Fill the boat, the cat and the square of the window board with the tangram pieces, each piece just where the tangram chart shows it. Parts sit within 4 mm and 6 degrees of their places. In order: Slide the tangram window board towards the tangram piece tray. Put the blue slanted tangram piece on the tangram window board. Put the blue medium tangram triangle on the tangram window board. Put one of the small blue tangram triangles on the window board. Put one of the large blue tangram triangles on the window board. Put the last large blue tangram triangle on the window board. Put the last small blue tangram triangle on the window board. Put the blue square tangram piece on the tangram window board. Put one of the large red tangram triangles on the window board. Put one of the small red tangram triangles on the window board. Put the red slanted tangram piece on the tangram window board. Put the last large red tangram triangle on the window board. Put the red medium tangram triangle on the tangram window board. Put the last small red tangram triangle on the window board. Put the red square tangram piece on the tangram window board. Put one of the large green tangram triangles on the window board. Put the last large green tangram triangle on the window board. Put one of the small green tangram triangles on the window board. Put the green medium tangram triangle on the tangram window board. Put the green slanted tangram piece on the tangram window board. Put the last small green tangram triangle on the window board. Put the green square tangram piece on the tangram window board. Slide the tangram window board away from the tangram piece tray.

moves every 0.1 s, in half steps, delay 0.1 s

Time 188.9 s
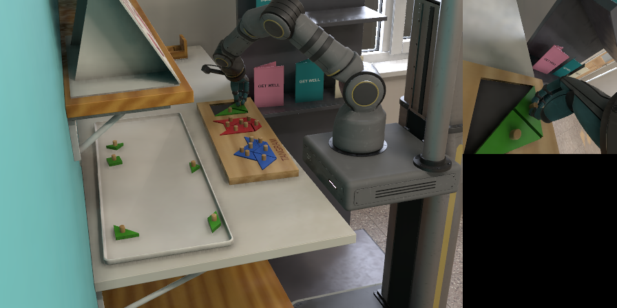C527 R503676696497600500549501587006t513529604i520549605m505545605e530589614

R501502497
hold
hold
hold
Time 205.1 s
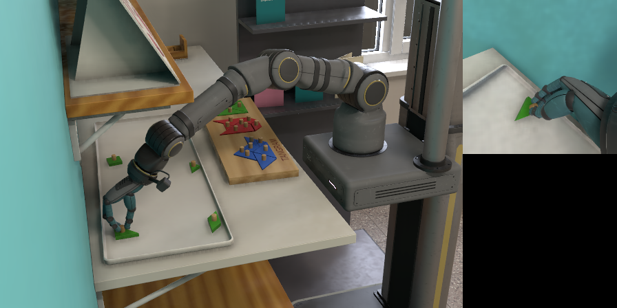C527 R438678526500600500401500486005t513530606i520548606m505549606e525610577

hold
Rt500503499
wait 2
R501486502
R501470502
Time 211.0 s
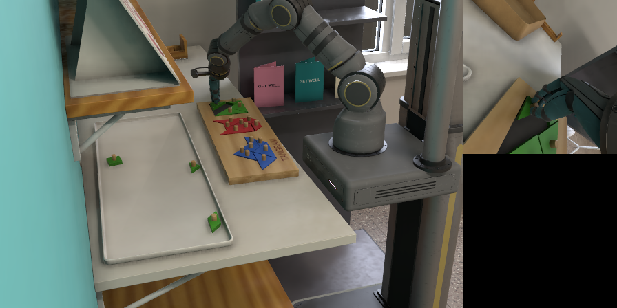C527 R484675700501600500492500600006t513531605i521549605m505550605e536588627

R495502503
R496502502
hold
hold
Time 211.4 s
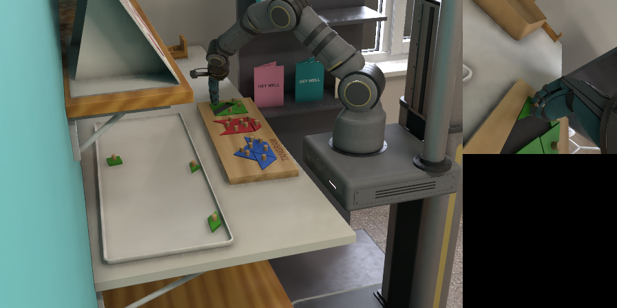C527 R484676701501600500492500600006t513531605i521549605m505550605e535588627

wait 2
Rt501501500i500499500
R500502500t500501500i500499500m500499500
Rt500499500i500501500m500501500
Rt500498500i500502500m500502500
Rt500497500i500503500m500503500
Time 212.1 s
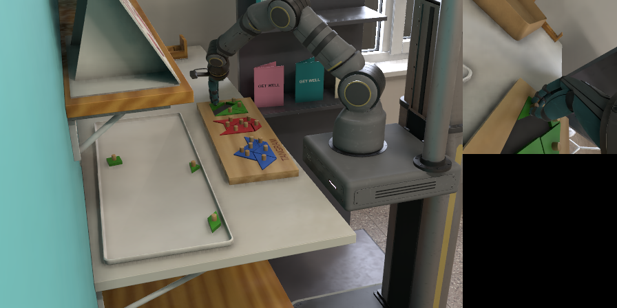C527 R484676701501600500492500600007t513530605i521550605m505550605e535588627

R499496498t500497500i500504500m500504500
R499486498t500493500i500506500m500507500
R499474498m500504500
R499460489
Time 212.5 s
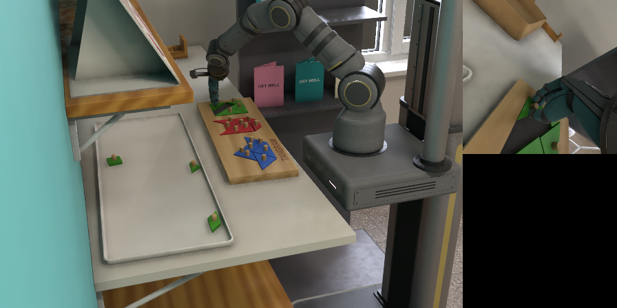C527 R484675701501600500492500600017t513525605i521555605m505556605e535588627

R500452473i499501500
R500454436500496500500i499501500
R500460395500494500500e540450445
R501472355500492500500
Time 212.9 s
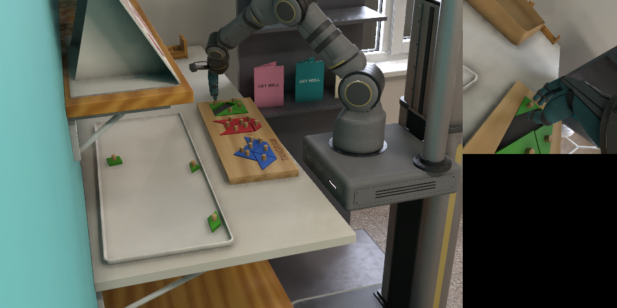C527 R484669696501600500491500600022t513522605i520557605m505557605e538585624

R503482327500492500500
R505492313500490500500
R504496307500490500500
R505500304499490498500
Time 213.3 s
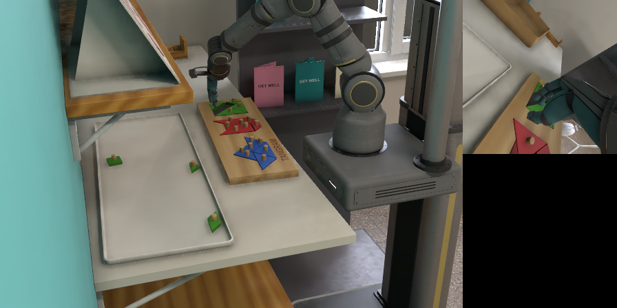C527 R484666667500600501486499599022t513522605i520557605m505557605e548575610

R504500302499490498500
R504500302499488498500
R504500302499488498500
R502500303500488500500
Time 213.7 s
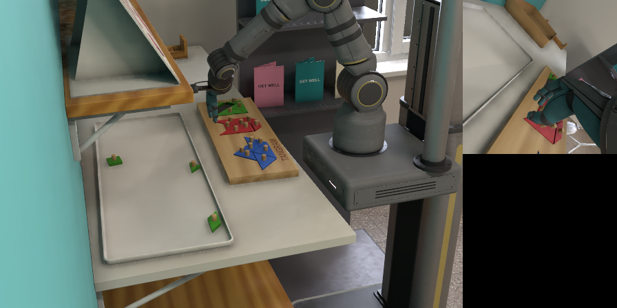C527 R485666637500600501480499598022t513522605i520557605m505557605e555572603

R504500302500490500500
R504500302500490500500
R504500302499490498500
R502500303497490499500
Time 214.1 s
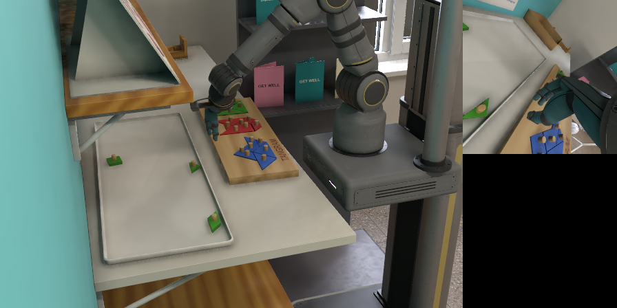C527 R485666611500600501475499597022t513522605i520557605m505557605e556572598

R505502304497490499500
R505500304497488499500
R505502304500488500500e467536436
R505504304500488500500
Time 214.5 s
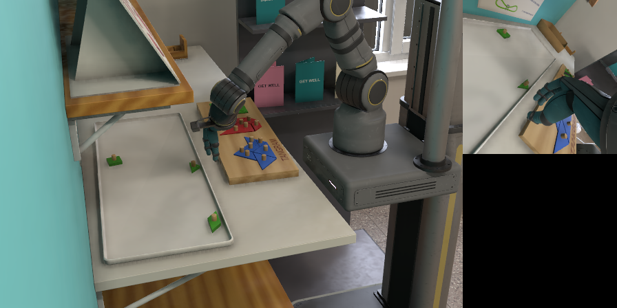C527 R486666577500600501469499595022t513522605i520557605m505557605e552576587

R504510307500490500500
R505518318497490499500
R504526334497490499500
R504530367
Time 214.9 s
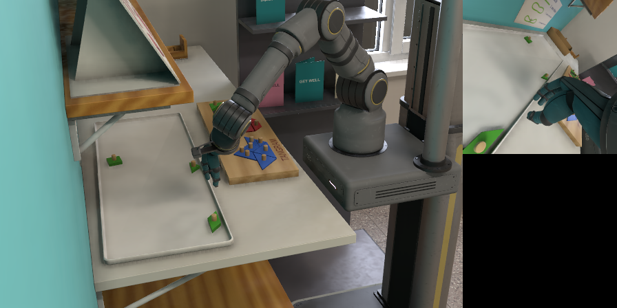C527 R487668548500600501464499593022t513522605i520557605m505557605e546585575

R502530399498494501500
R503524437
R500516462
hold
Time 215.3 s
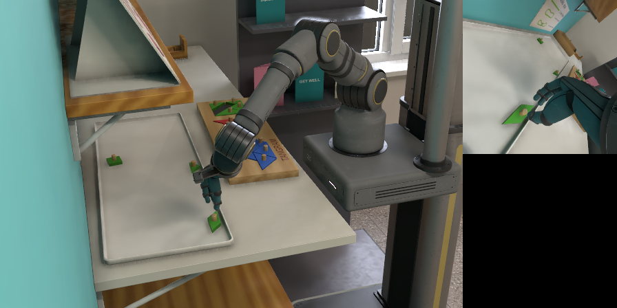C527 R487672536500600501462499592022t513522605i520557605m505557605e544592568

hold
hold
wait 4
R500498504
hold
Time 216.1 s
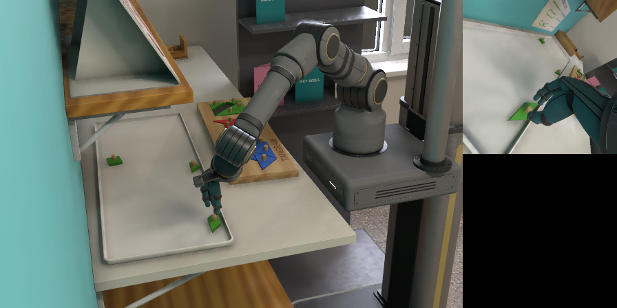C527 R487673534500600500462499592022t513522605i520557605m505557605e544593567

hold
hold
hold
R499514503t500506500i500495500m500495500
R498526505
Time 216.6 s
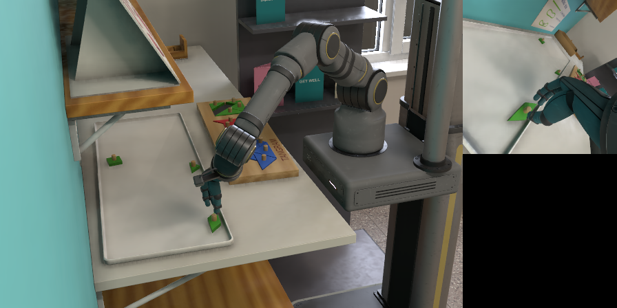C527 R487673534500600500462500592021t513523605i520557605m505556605e544593567

R499536507t500506500i500495500m500495500
R498534505t500506500i500495500m500495500
R500524504t500506500i500495500m500495500
R499514503t500506500i500495500m500495500
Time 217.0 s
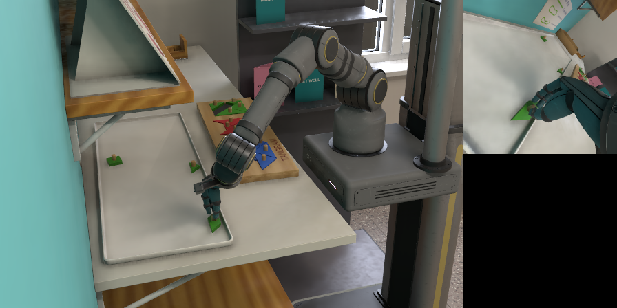C527 R487677535500600500462499592008t513529605i520551606m505550605e543595566

Rt500502499i500497500m500499500
Rt500503498i500499499
hold
hold
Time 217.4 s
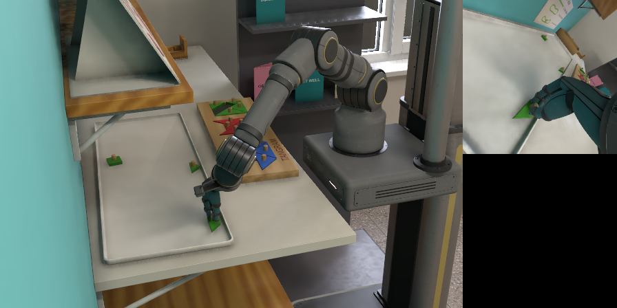C527 R487679535500600500462499592006t513530605i520549605m505549605e543595566

hold
hold
R500486500
R499470503
R499452512
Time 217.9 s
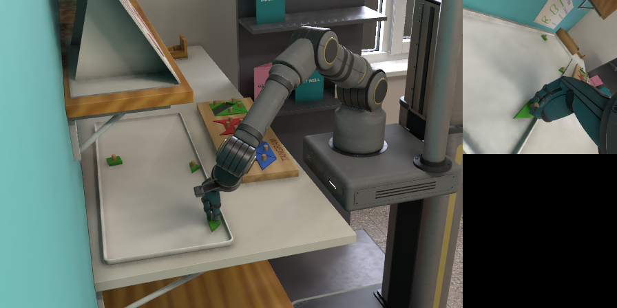C527 R487679535500600500462499592006t513531604i520550605m505549606e543595566

R501444529
R499444563
R499452598
R497466635
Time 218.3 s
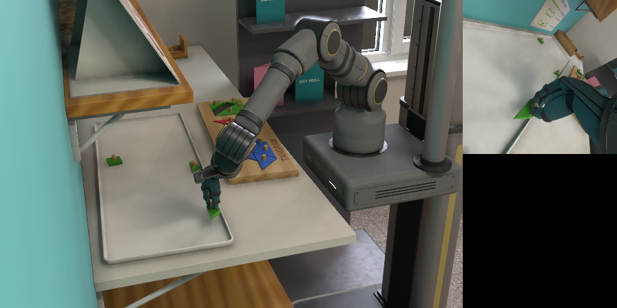C527 R487671538500600500461500592006t512531604i520550605m505549606e545590569

R498478661
R499488676
R500494682
R500498684
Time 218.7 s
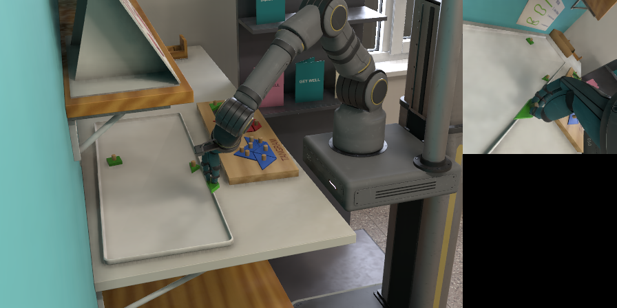C527 R486667563499600500461500592006t512531604i520550605m505549606e552577584

R500500684
R500500684
R499500685
R499500685500502500500
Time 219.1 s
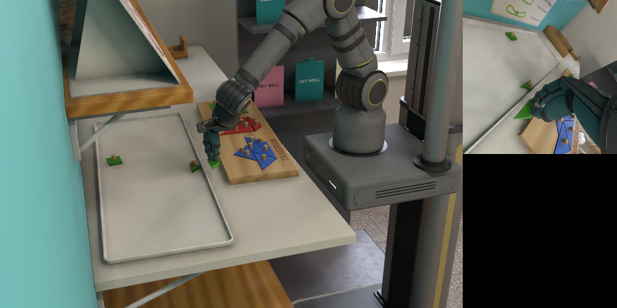C527 R486667591499600500461500592006t512531604i520550605m505549606e557572595

R500500684
R500500682
R500498682502502499500
R500498682
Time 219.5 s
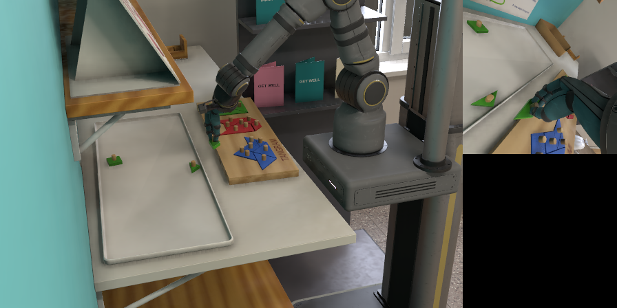C527 R486667616500600500462500592006t512531604i520550605m505549606e559570600

R498498683
R500500684
R499500685500502500500
R499502685
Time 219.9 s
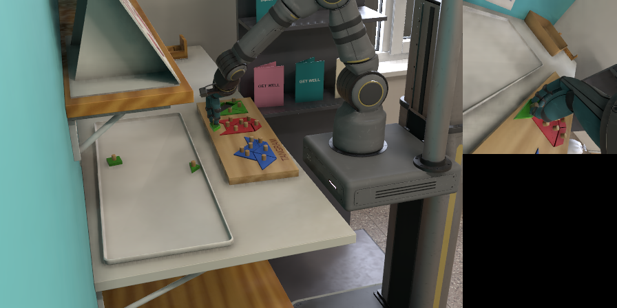C527 R486667647500600500463500593006t512531604i520550605m505549606e556571607

R498502683
R499506672e454528567
R498510657e460530573
R499514627
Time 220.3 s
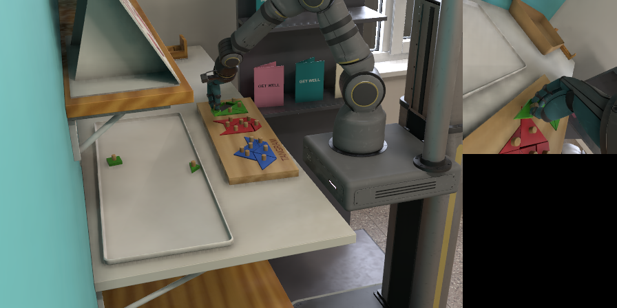C527 R485667674501600499463501593006t512531604i520550605m505549606e549575616

R498516597
R497512563
R498508537
hold
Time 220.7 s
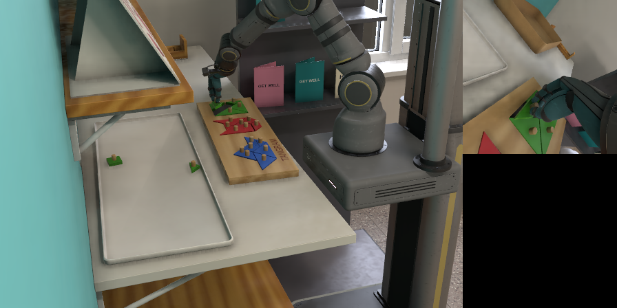C527 R485669689501600500463501593006t512531604i520550605m505549606e546578622

hold
hold
hold
hold
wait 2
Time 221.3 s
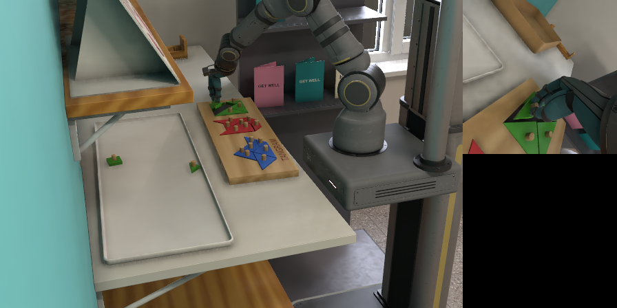C527 R485670691500600500463500593006t512531604i520550605m505549606e545579623

hold
hold
R499500498
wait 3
R501504493508510498500
R502510490512516497500
R501516488513516496500
R499520494
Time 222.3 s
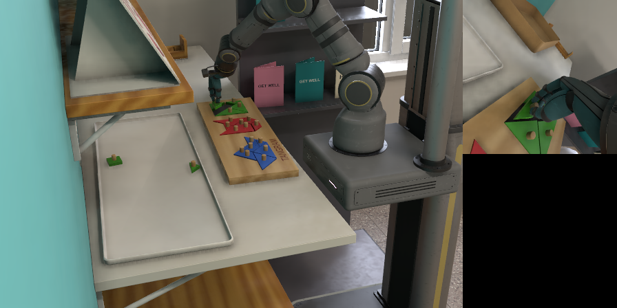C527 R486671690501600503468497595006t512531604i520550605m505549606e542580620

R499522498
R500520500
R500518500
R500514500
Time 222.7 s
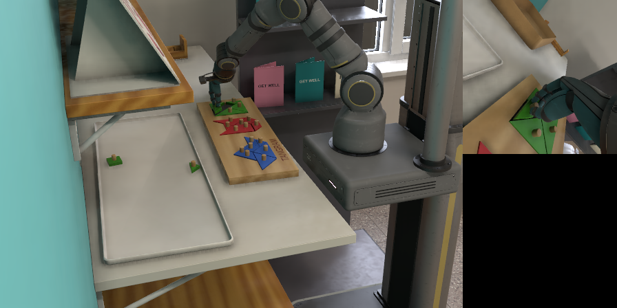C527 R486674689502600506471495595006t512531604i520550605m505549606e540581618

R497510499500498500500
R496506495
R497504495
R497504495500498500500
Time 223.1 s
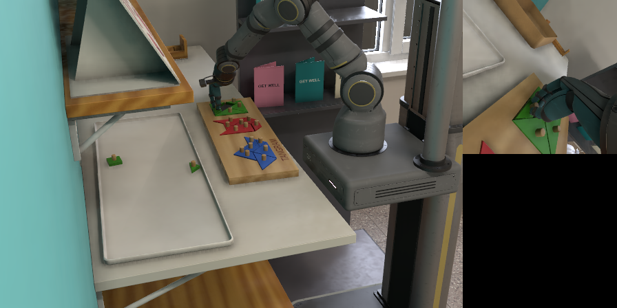C527 R485676689502600506470495595006t512531604i520550605m505549606e538582618

R498502496
hold
hold
hold
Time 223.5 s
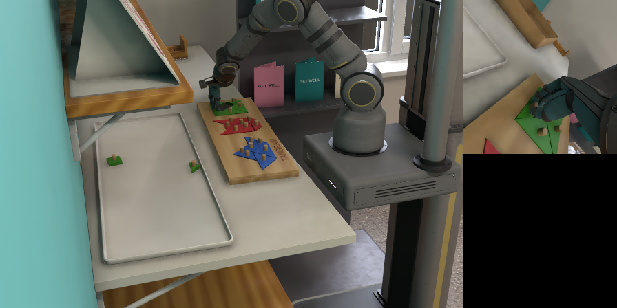C527 R485676689502600506469495595006t512531604i520550605m505549606e538582618

hold
Rt500501500
R500502500t501500500i500499500
Rt500499500i500501500m500501500
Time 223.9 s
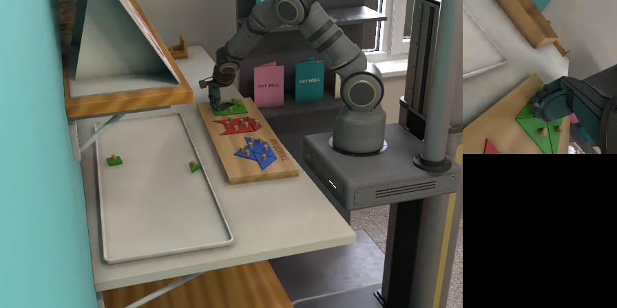C527 R485676689502600506469495595006t512531604i520550605m505549606e538582618

Rt500498500i500502500m500502500
Rt500498500i500503500m500503500
R499496498t500497500i500504500m500504500
R499486498t500493500i500506500m500507500
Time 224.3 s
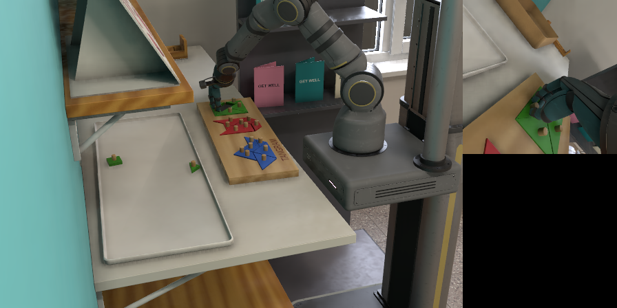C527 R485676689502600506469495595010t512529604i520552605m505551606e538582618

R499474498m500505500
R497462490
R496454473500502500500
R490454438498506501500
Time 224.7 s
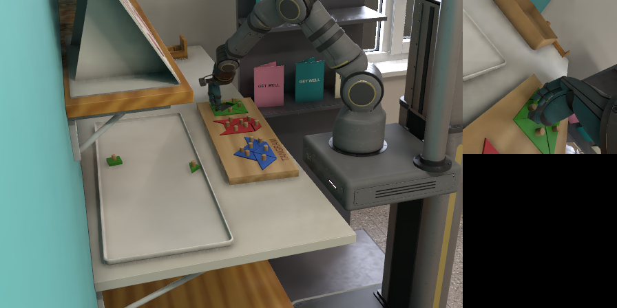C527 R485673688502600506469495595022t512522604i520557605m505557606e541580617

R483460401498510501500
R478472364496514502500
R474482337496516502500
R471492321496518502500e522486445
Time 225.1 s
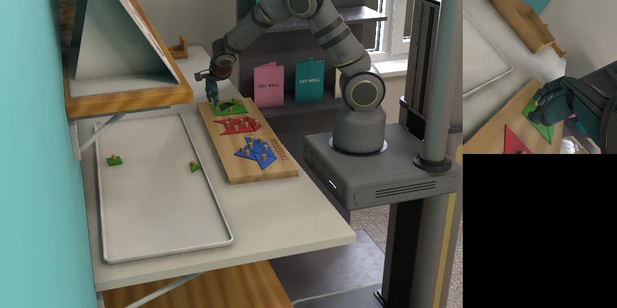C527 R483667676502600505473495596022t512522604i520557605m505557606e544577611

R472496314496518502500
R471498312496518502500
R471500312496518500500
R471504312496520500500
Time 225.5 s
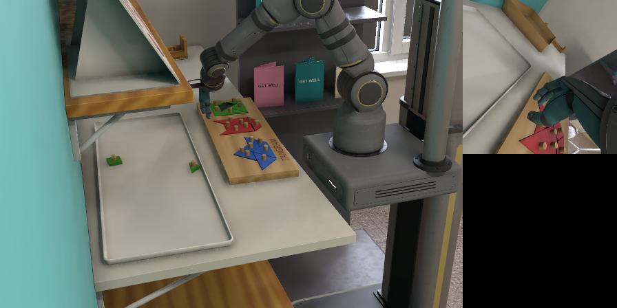C527 R478666645500600503483497599022t512522604i520557605m505557606e548575601

R472510314496520500500
R474518323496518500500
R477526338497516499500
R481530369498512501500
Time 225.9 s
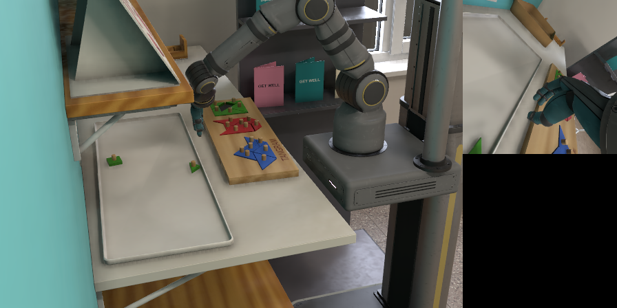C527 R474667617500600501493499600022t512522604i520557605m505557606e544579592

R485530401498510501500
R489524436
R493516463
hold
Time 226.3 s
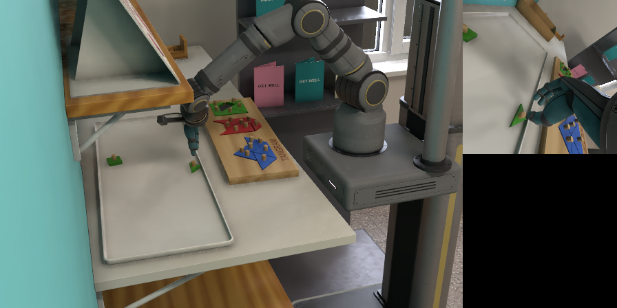C527 R472671602500600501498499600022t512522604i520557605m505557606e541583588

R499504494
hold
hold
hold
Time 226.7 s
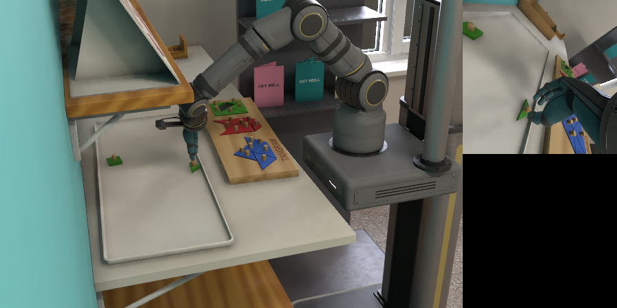C527 R472673600500600501499499600022t512522604i520557605m505557606e540584587

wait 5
R500512504t501505500i500495500m500494500
R501526506499502498500
R501534506i500495500m500494500
R500534504t500504500i499495500m500494500
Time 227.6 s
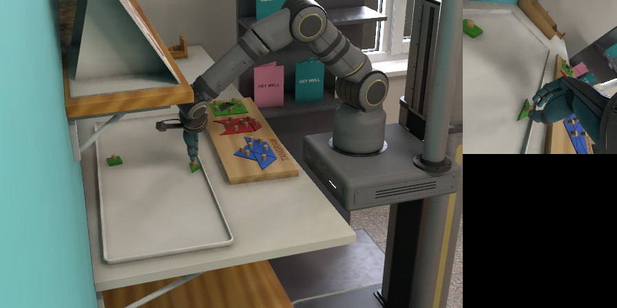C527 R472675601500600500499500600014t513526604i520553605m505552606e539584586

R499524503t500504500i500495500m500494500
Rt500504500i500494500m500494499
Rt500504500i500494500m500494499
R500502500t500502499i499499499m500499499
